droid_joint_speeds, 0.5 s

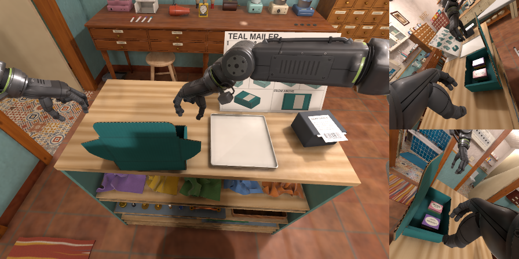R joints 103 32 -106 101 110 -39 -9, 494 14 1012, -4 8 -100, 32 95 7, 38, tips 13 13 105, 20 64 105, 5 64 105, -8 34 56, -18 33 50. L joints 92 80 -88 102 117 -61 -41, 482 330 1027, 4 -6 -100, -54 84 -7, 46, tips 13 -11 105, 20 -70 106, 5 -70 105, -8 -34 56, -18 -32 50. Torso joints 714. Base. Head 0 50. Camera 130 0 1380, 64 0 -77, 0 -100 0

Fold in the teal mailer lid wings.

[0.54, 0.03, -0.27, 0.70, -1.19, -0.32, 2.24, 0.57, 0.000, 0.001, 0.000, 0.000, -0.001, 0.000, 0.000, -0.002, 0.000, -0.002, 0.000, 0.000, 0.000, 0.002, 0.000, 0.09, 0.15, 0.06, 0.54, -0.63, 0.05, 1.16, 0.71, 0.002, -0.029, -0.005, -0.002, 0.018, -0.003, 0.000, 0.013, -0.003, 0.000, -0.001, -0.005, -0.001, -0.002, -0.002, 0.000, 0.000, 0.000, 0.000, 0.00, 0.00]
